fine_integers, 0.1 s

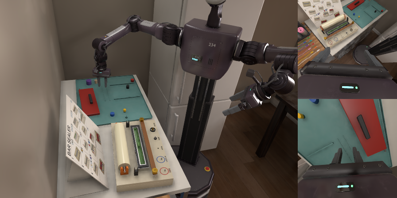R 251 -606 997, 0 1 -100, 36 -93 -1, 34. L 469 217 1288, -2 -67 -74, -100 3 0, 110. Base. Camera 1319 244 1830, -75 -35 -57, -46 89 6
25102,-60594,99717,-30821,-5715,-2,3371,46909,21674,128763,17595,-18144,6806,11000,0,0,0

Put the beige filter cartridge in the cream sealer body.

21712,-65925,99172,-31068,-4853,54,3371,46896,21670,128767,17590,-18130,6801,11000,0,-1,-1
